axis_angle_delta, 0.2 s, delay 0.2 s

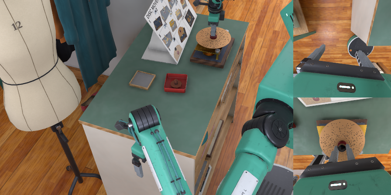R 541 -319 129, 0 0 -100, 35 -94 0, 25. L 347 489 224, 0 0 -100, 0 -100 0, 110. Base. Camera -75 965 1209, 44 -52 -73, -82 -57 -9

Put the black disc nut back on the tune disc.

right position: 0.0 0.0 0.5; rotation: 0.31 0.95 0.03 0.4; gripper: 0.0
left position: 0.2 -0.1 0.0; rotation: 1.00 0.03 -0.01 0.1
base: 0.0 0.0 0.0
